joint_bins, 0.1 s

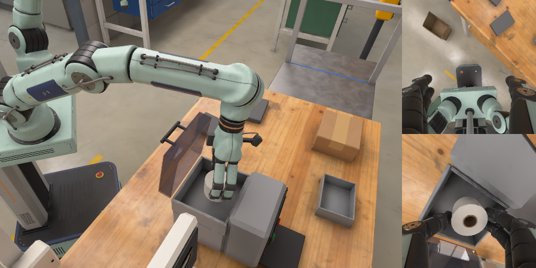R joints 26 43 -9 39 -57 111 37, 582 -678 186, -16 -12 -98, -25 -96 16, 64, tips 0 -46 176, 15 41 178, -15 40 178. L joints -45 26 1 63 -65 134 85, 450 -23 466, 0 0 -100, 0 -100 0, 152, tips 0 92 177, 15 -91 178, -15 -91 178. Torso joints 510. Camera 375 -1102 805, 25 68 -69, 95 -31 3

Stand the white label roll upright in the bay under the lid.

129 127 129 133 130 122 132 81 128 128 128 128 128 128 128 128 128 128 128 128 128 128 128 128 255 128 128 128 128 128 128 128 128 128 128
